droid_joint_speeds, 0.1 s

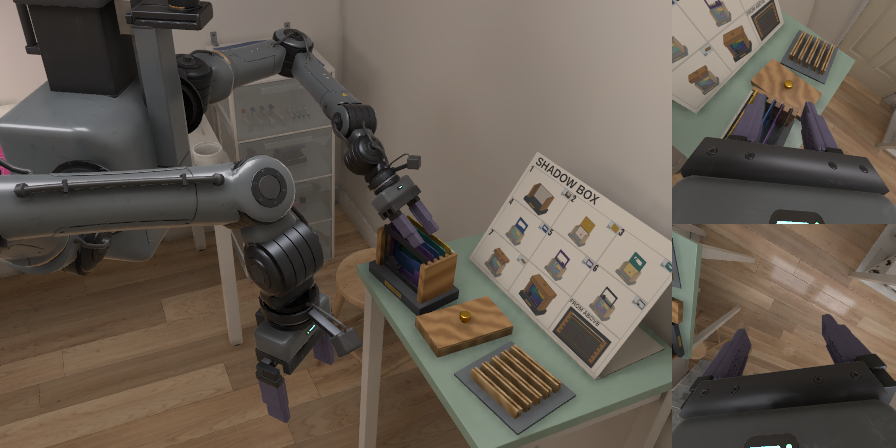R joints -11 130 21 124 -66 33 -13, 393 -356 345, 7 3 -100, -39 -92 -5, 94. L joints 76 68 -93 122 -26 -26 -85, 540 201 185, 67 -39 -63, -50 -87 0, 48. Torso joints 499. Base. Camera 516 -902 999, -12 80 -59, 99 15 1

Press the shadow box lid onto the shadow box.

[-0.01, -0.01, -0.01, 0.01, 0.00, -0.02, 0.00, 0.00, 0.05, -0.51, -0.01, -0.12, -0.31, -0.82, 0.83, 0.49, 0.007, 0.000, 0.000, 0.00]
